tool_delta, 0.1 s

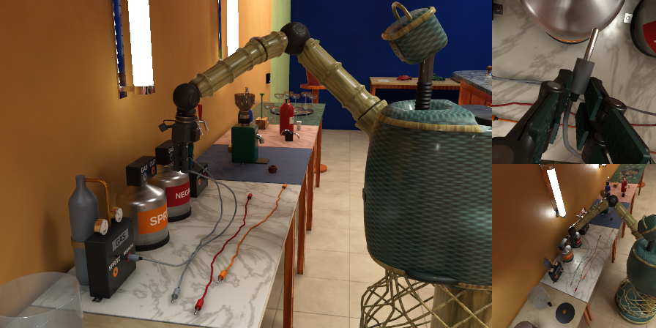R -212 450 1542, -10 99 4, 34 0 94, 16. Base. Camera 722, 0 28 96, 100 0 0

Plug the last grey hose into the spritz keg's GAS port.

R506463509502500490484 B500500500
